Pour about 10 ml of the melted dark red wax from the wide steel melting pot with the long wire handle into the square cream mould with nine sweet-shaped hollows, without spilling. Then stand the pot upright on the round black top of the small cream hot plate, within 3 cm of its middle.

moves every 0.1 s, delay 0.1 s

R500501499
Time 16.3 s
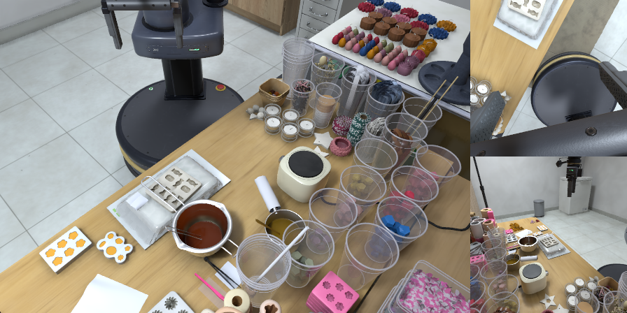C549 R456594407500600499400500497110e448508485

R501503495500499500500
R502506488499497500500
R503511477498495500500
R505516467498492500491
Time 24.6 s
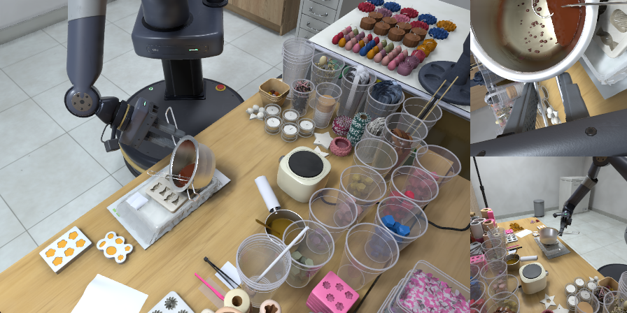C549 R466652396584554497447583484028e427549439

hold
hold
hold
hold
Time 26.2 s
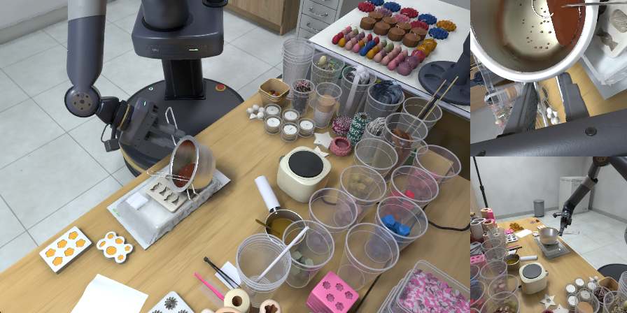C549 R466652396584554497446583484028e427549439

hold
hold
hold
hold
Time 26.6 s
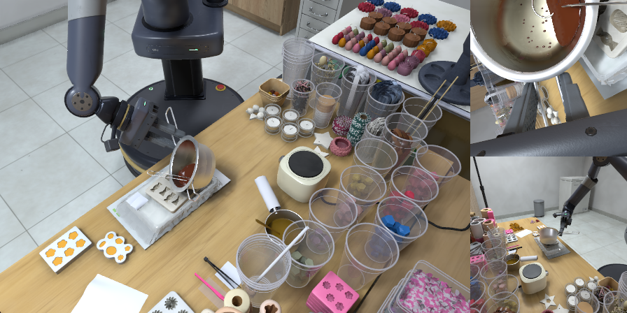C549 R466652396584554497446583484028e427549439

hold
hold
hold
hold
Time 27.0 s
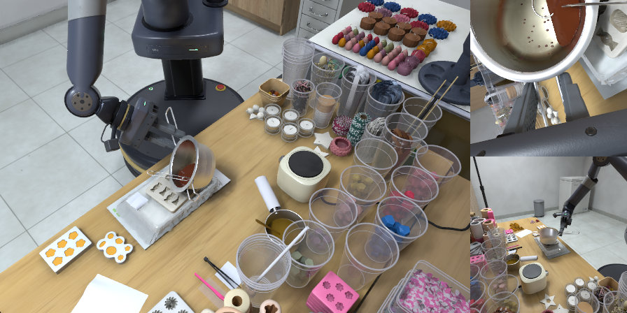C549 R466652396584554497446583484028e427549439

hold
hold
hold
hold
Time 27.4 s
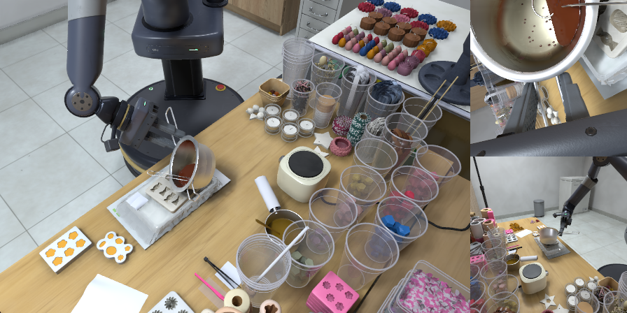C549 R466652396584554497446583484028e427549439

hold
hold
hold
hold
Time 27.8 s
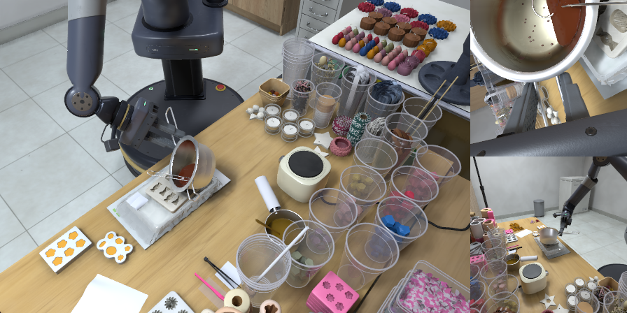C549 R466652396584554497446583484028e427549439

hold
hold
hold
hold
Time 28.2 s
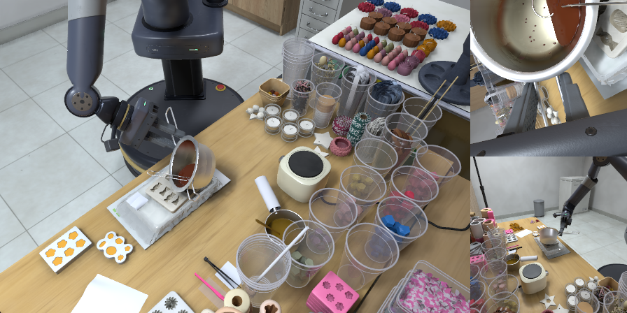C549 R466652396584554497446583484028e427549439

hold
hold
hold
hold
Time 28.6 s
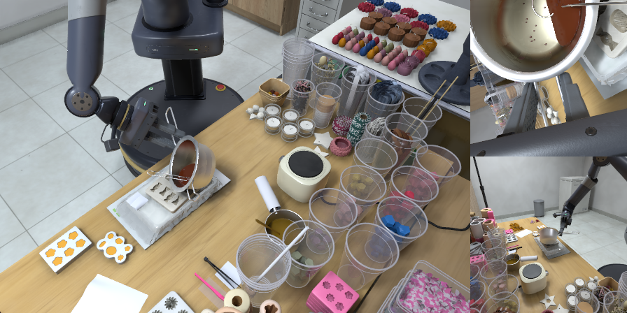C549 R466652396584554497446583484028e427549439

hold
hold
R499501499500500498500
R498501499501500496500
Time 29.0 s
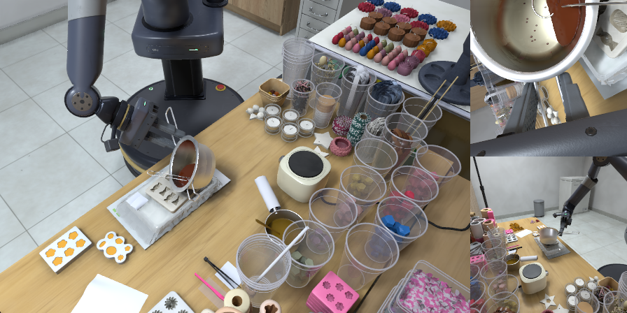C549 R466653396585552498448584485028e427550439

R498501499501500495500
R498501499501500494500
R498502499501500495500
R499502499501500496500
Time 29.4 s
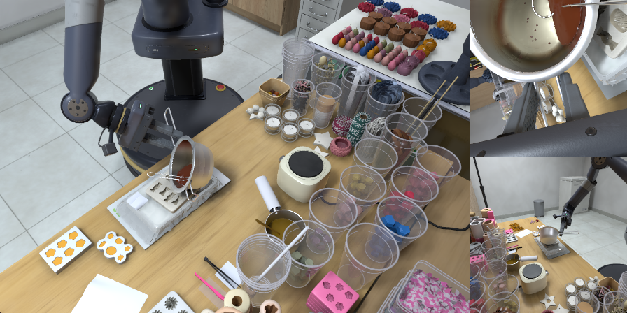C549 R465653396589546499454588486028e424553438

R499501498501500497500
R499501498501500497500
R499501499500500497500
R499501499500500497500
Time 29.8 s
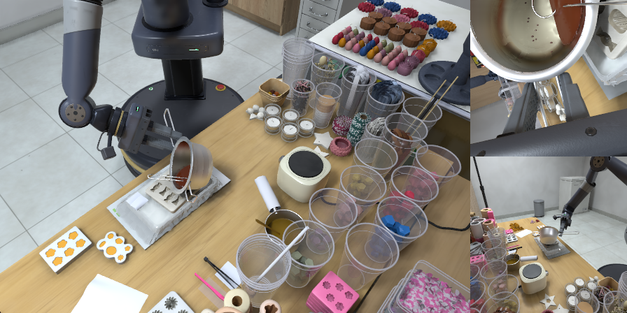C549 R465653396591542499458590487028e423556437

hold
R499501499500500498500
hold
hold
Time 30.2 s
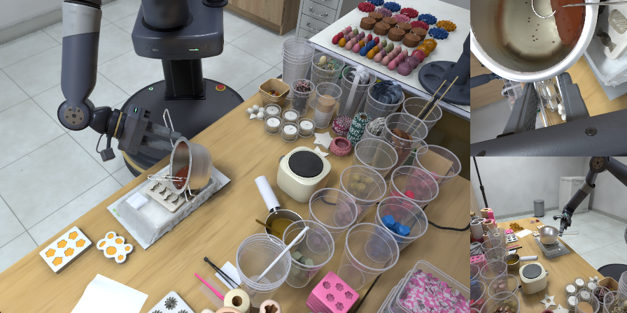C549 R465653396591541499460591488028e423557436

R500500499501500499500
R500501499501500498500
hold
R499501499
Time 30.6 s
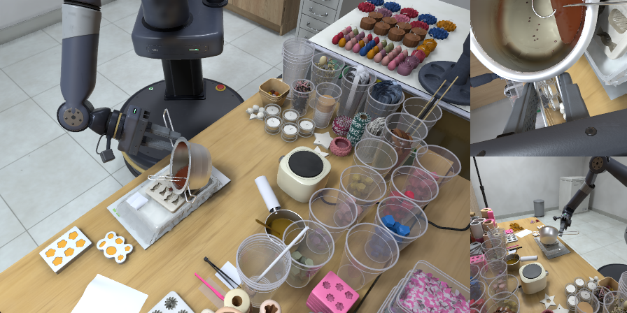C549 R465653396592539500461591489028e422558436

hold
R499501499500500499500
hold
R500500499500500498500
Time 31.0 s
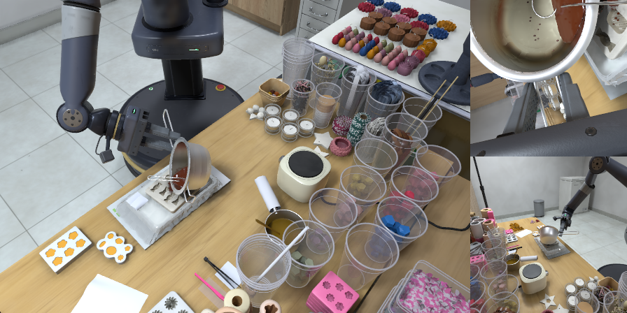C549 R464653396592539500462592489028e422558436

R500500499
hold
R500501500500500499500
hold
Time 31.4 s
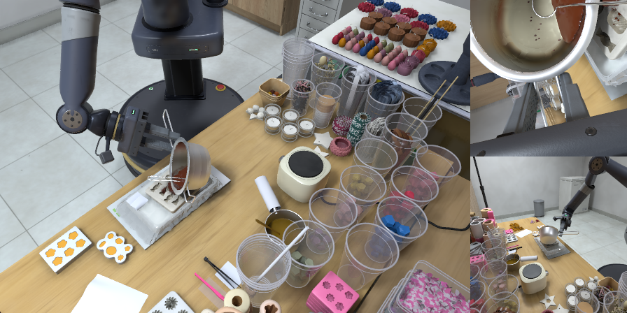C549 R464653396593537500463592489028e422559436

R499501499500500499500
hold
R500500499500500499500
R500500499
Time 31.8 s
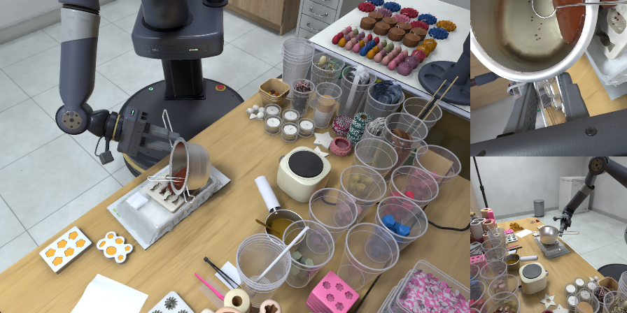C549 R464653396593537500464593489028e421560436

R500501499500500498500
hold
R499500499
R499500499500500499500
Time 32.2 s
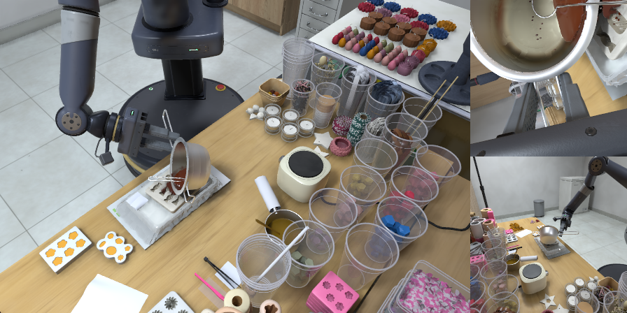C549 R464653395594535500465593490028e421560435

hold
hold
R500500499500500499500
hold
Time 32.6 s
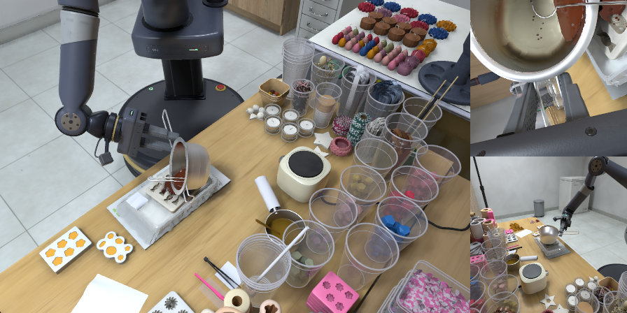C549 R464653395594535500466593490028e421561435

R499500499500500498500
hold
hold
hold
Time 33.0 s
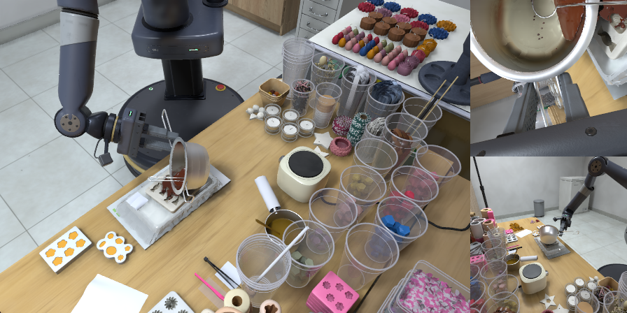C549 R464653395594533501467594490028e421561435

R500500499500500499500
hold
hold
hold
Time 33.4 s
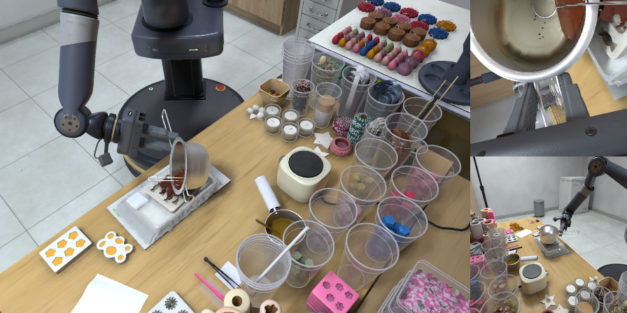C549 R464653395595533501468594490028e421561435

R501502500499500502500
R502502500498500505500
R502501500498500506500
R503500501498500506500
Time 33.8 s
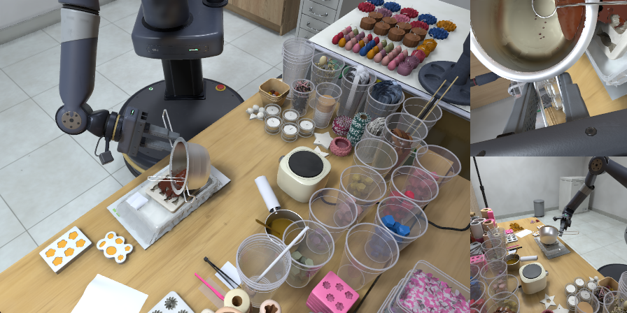C549 R464653396592540500461591489028e422558436

R503499500497500506500
R503500500497500507500
R502500500498500507500
R502500500498500506500
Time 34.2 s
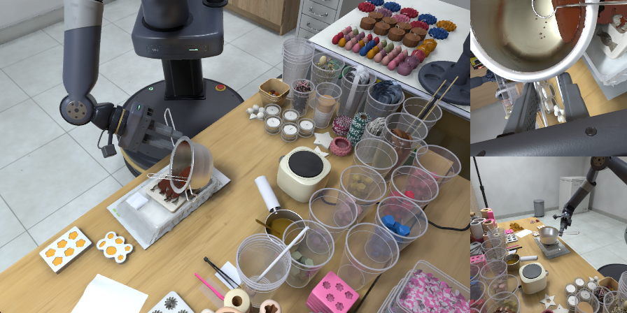C549 R466653396588548498452587486028e425553438

R502500499498500505500
R502500500499500504500
R501500500499500502500
hold
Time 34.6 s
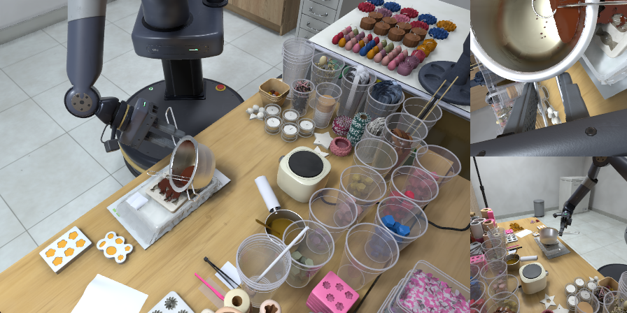C549 R466653396584554497446583484028e427549439

hold
hold
hold
hold
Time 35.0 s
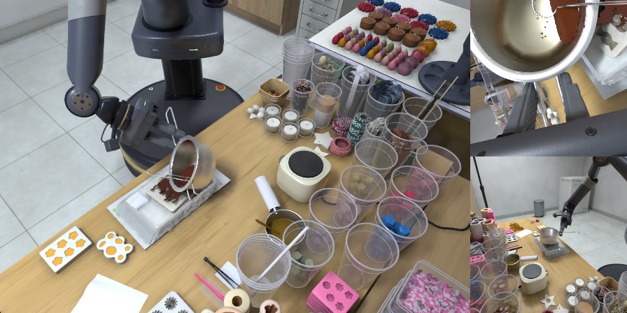C549 R466653396584554497446583484028e427549439

hold
hold
R500500499499500502500
R501500499498500505500
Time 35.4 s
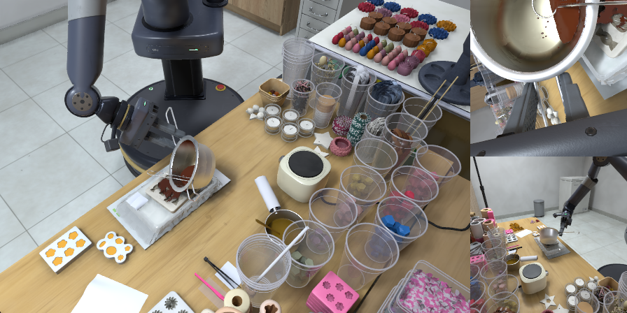C549 R466653396584555497445582484028e427549440

R503499500497500510500
R505500501496500514500
R505499501495499516500
R505498501494499517500
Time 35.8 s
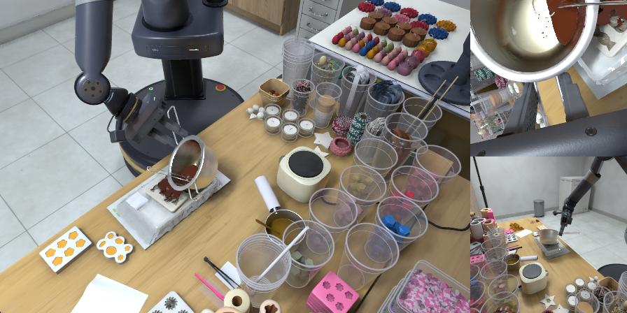C549 R468652397571570494430569480028e434540444

R505495500494500517500
R507492500494500518500
R512490501494500518500
R519489501494500518500
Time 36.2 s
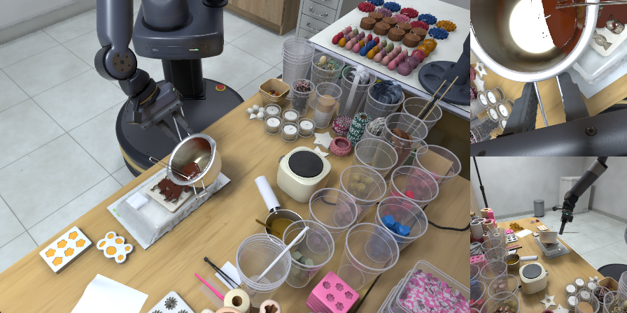C549 R472649397549586487414545476028e444530452

R527487501495501518500
R533485501495502518500
R540486502495503517500
R547489502495505516500
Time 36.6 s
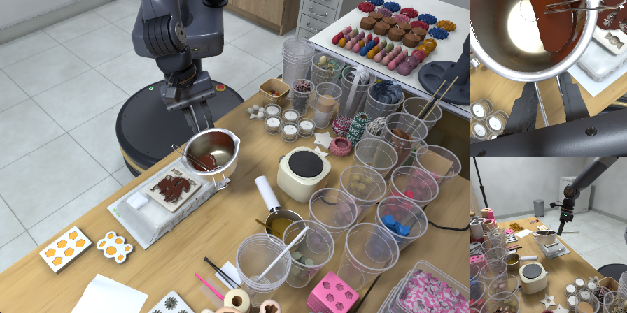C549 R487643398523595479405518476028e460523462

R549493503496505513500
R551496503497505511500
R552499504498506507500
R552500504499507502500
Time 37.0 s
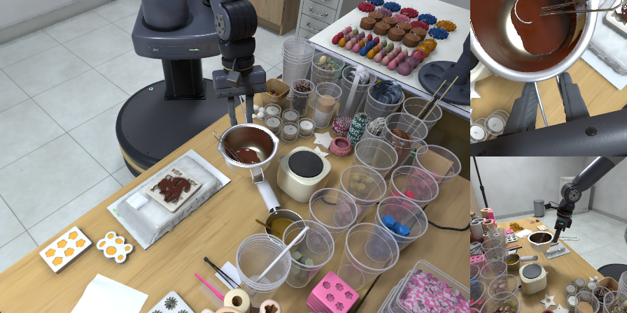C549 R513641400504597474401500485028e476525466

R552500504500507499500
R553501504500506499500
R550502505499506500500
R544504505499505499500
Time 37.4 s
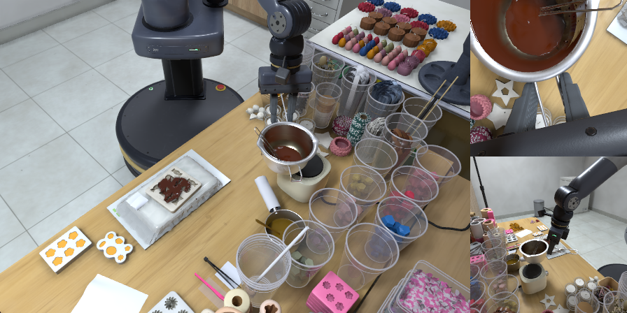C549 R535641403501597474400500495028e489532466

R531508503500504499500
R517512501
R508513500
R501510499
